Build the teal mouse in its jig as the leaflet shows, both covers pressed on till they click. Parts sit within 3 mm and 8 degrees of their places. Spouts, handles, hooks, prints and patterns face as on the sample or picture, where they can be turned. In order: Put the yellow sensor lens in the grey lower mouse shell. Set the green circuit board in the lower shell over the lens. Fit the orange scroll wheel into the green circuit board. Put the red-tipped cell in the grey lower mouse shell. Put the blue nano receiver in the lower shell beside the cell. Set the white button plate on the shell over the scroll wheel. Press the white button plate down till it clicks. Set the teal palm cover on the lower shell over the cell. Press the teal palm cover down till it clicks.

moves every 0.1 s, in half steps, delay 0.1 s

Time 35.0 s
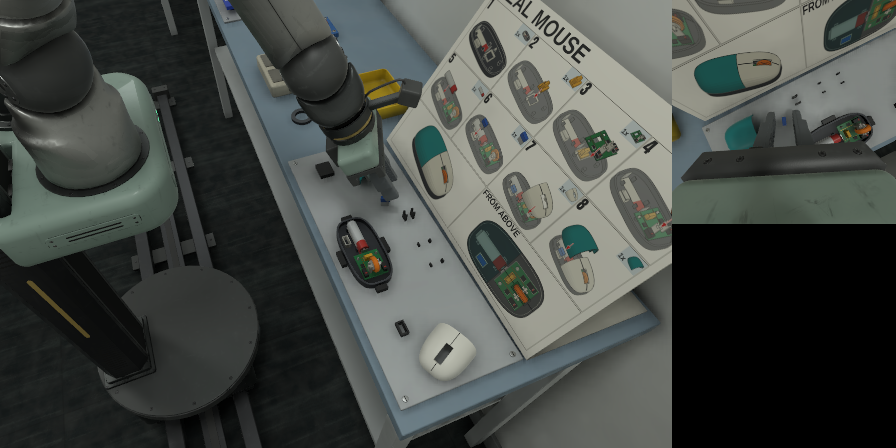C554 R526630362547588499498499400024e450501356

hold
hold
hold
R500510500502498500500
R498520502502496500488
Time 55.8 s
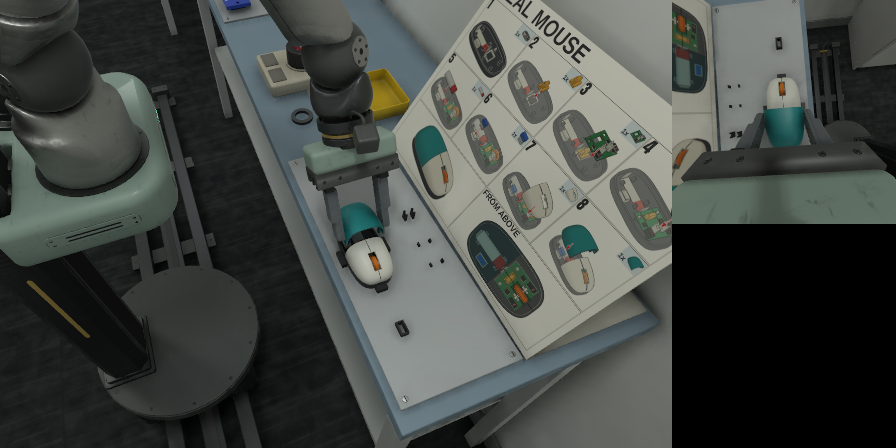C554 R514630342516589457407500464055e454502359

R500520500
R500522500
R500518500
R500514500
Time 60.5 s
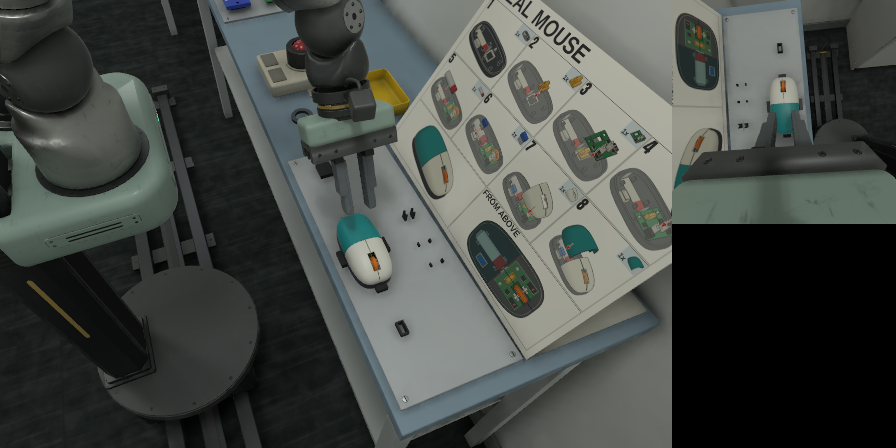C554 R512615347517589457407500464020e440496367

R484436537500500502540
R488456526500500500540
R493474517500500500540
R497490509500500500540
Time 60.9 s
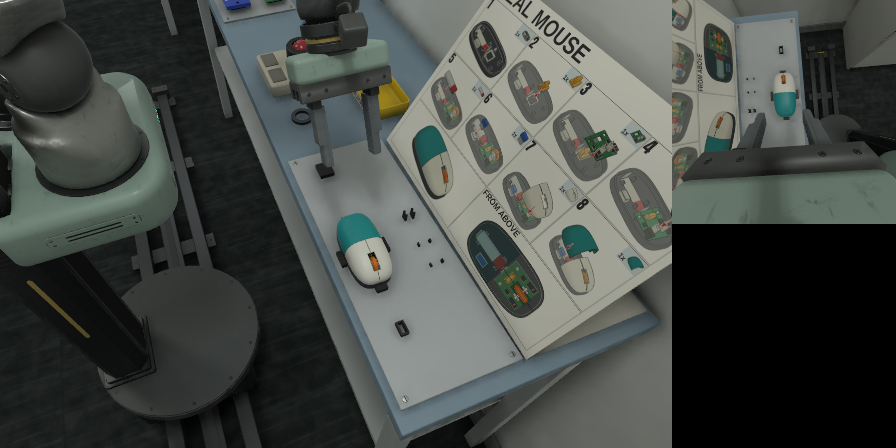C554 R509603354517589457407500464074e430493372

R500498502500500500533
hold
hold
hold
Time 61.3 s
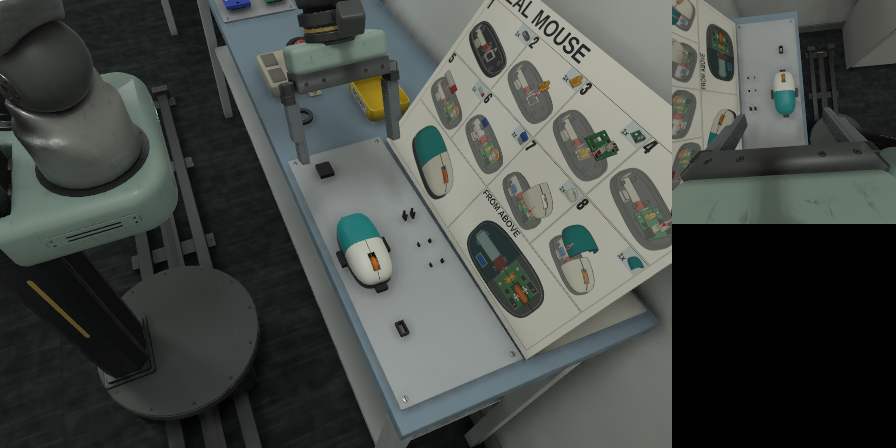C554 R509602354517589457407500464110e430493372

hold
hold
hold
hold
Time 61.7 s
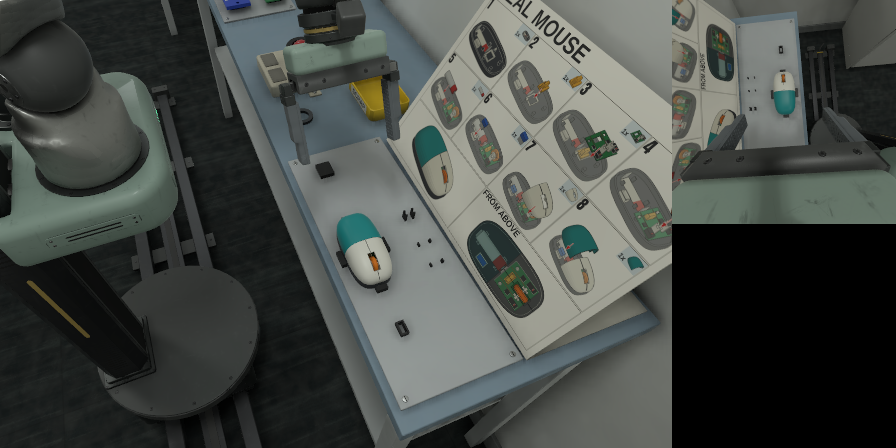C554 R509602354517589457407500464110e430493372

hold
hold
hold
hold
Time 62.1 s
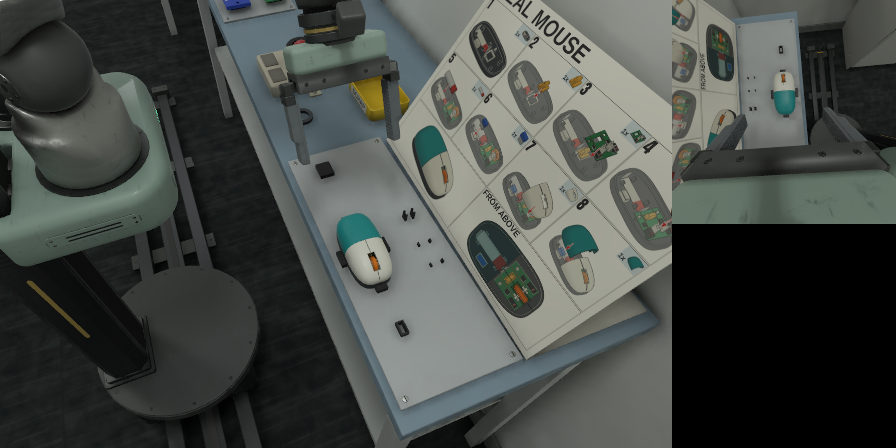C554 R509602354517589457407500464110e430493372

done
